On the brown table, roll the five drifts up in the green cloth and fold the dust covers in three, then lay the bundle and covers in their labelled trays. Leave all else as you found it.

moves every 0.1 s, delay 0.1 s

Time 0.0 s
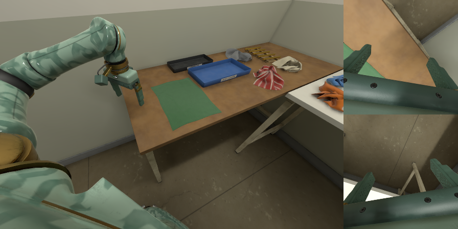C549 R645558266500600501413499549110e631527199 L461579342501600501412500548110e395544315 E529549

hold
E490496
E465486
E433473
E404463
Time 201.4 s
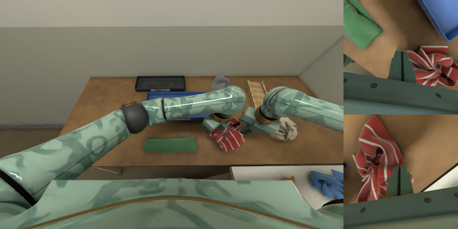C558 R584618305499600500578501438002e636552256 L546618306501600501579499561002e474572295 E500558

R500471505502515500500 L490471504501485500500
R500473506503515501500 L490473505503485499500
R500475507505514502500 L490474506505485498500
R499475507506514503500 L490474506506486498500
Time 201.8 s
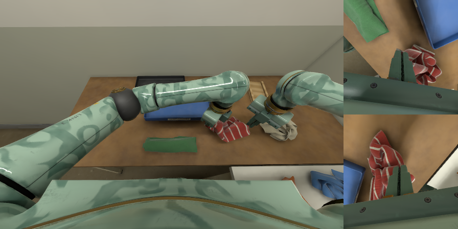C558 R584605307498600504562504421002e637548255 L542606308502600505563495578002e469565301 E500558

R499474506506515503500 L490473506506486498500
R499473507506515502500 L488473506506485498500e489480510
R499473507506514502500 L488473506506485498500
R499473508506514502500 L488473507506486498500
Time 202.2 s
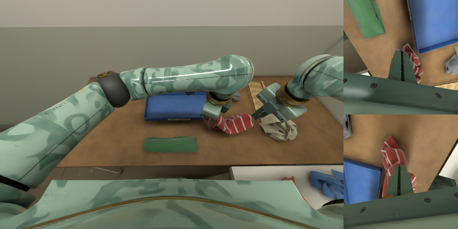C558 R584594310496599514543514411002e638543253 L537594311504599515544485589002e464556306 E500558

R499473507506514502500 L488473506506486498500
R498473508507514502500 L488473506506486497500
R497474508507514502500 L487473506506486497500
R495476507506514503500 L485475506506485498500
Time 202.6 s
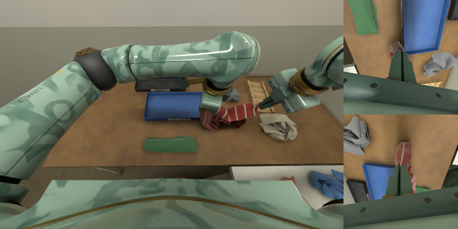C558 R584582314497597525522525406002e639540253 L531582314503597525523475594002e459543310 E500558

R493477507506514503500 L483478507506486498500e488476503
R489479508506512502500 L480479507506488498500e484480502
R485480508506509501500 L476480507506491498500
R479482508506505501500 L471482508506495499500
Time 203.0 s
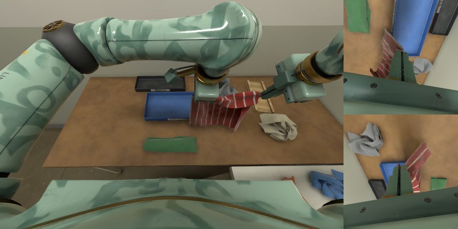C558 R580572317499594534502534406002e637539257 L523572317501594535503465594002e453532311 E500558

R473484509506502500500 L466485508506498500500
R469487509507501500500 L463488508506499501500
R467490509507500500500 L462490508506500501500e464496498
R466491508506500500500 L462491507505500501500e464502497
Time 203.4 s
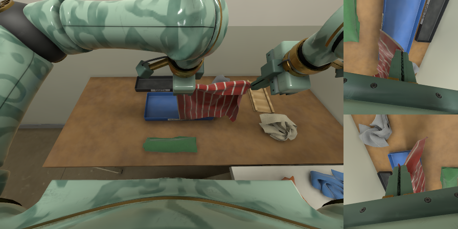C558 R568566321500590543499543410002e632539270 L508566321500590544500456590002e439525312 E500558

R466491508506500500500 L462492508505500500500e462501494
R466491509506500500500 L462492509506500500500e462499491
R465491508506500500500 L462491507506500501500e464502490
R465491508507500500500 L463491507506499501500
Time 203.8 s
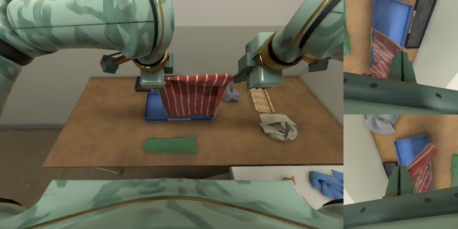C558 R553562325500586550499550414002e622536285 L491562325501586551500449586002e422526309 E500558

R466491508507500500500 L463492508506499500500
R467491508506500500500 L462492508506500500500
R466491508506500500500 L462492507506500501500
R466491508506499500500 L462492507506499501500e467513480
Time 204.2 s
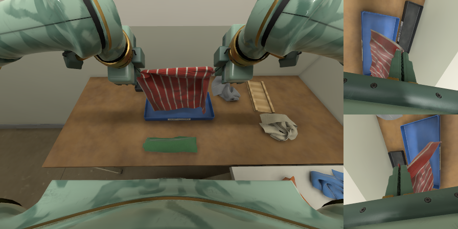C558 R537558329500581558499558419002e609531297 L475558328501581559500441581002e405528302 E500558

R467491508507500500500 L462491508506499501500
R467492508507500500500 L462491508506500501500
R468492508506500500500e467494513 L462492508506500501500
R471492507506500500500e470494510 L465493507506499500500
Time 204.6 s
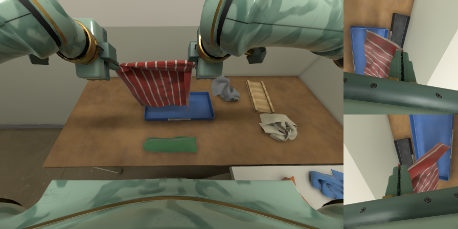C558 R522554332500575566499566425002e594526305 L458554332501575566501434575002e390535293 E500558

R476493506505500499500e475496508 L470493506505499500500
R485494505503500499500e484498505 L479494504504499501500
R492497503502500500500 L487497503
L493498502
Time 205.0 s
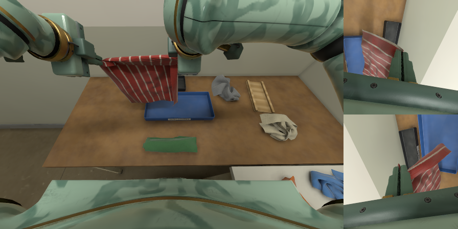C558 R512551335500572570500570428002e583524309 L447552334501571571500429571002e381539282 E500558

R502499501
hold
hold
hold
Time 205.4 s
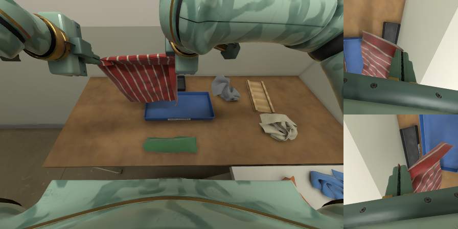C558 R511551335499571570499570429002e581524309 L446552335500571571500429571002e380539281 E500558

hold
hold
hold
hold
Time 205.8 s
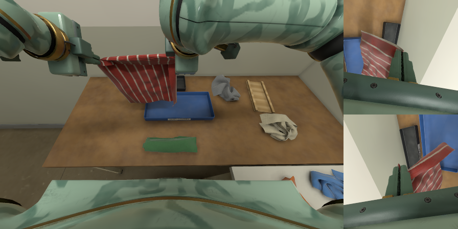C558 R511551335499571570499570429002e581524309 L446552335500571571500429571002e380539281 E500558

hold
hold
hold
hold
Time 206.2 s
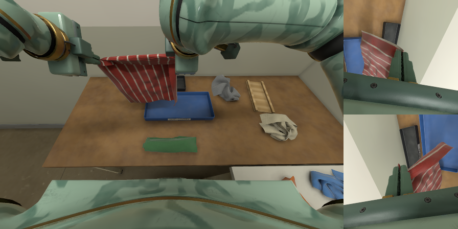C558 R511551335499571570499570429002e581524309 L446552334500571571500429571002e380539281 E500558

hold
hold
hold
hold
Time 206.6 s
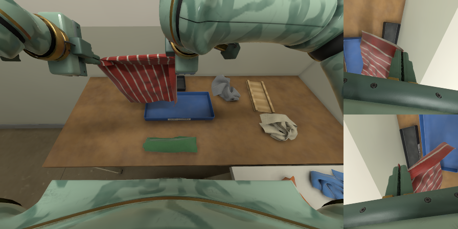C558 R511551335499571570499570429002e581524309 L446552334500571571500429571002e380539281 E500558

hold
hold
hold
B500502500
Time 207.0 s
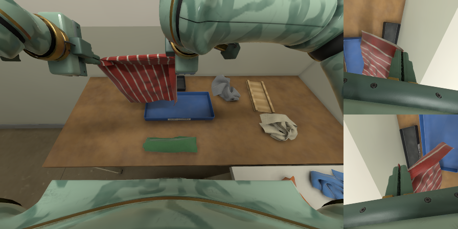C558 R511551335499571570499570429002e581524309 L446552334500571571500429571002e380539281 E500558

B500507500
R503500500500501499500 B500515500
L497500500 B500524500
B500532500
